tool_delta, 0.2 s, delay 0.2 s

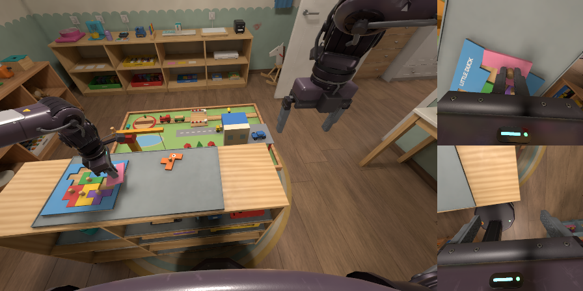R 215 287 311, 0 100 0, 100 0 4, 110. L -401 537 329, 0 100 0, 50 0 -87, 13. Base. Camera 625, 0 76 65, 100 1 0

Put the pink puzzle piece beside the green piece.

R500501500 L457476512498504526487 B500500500
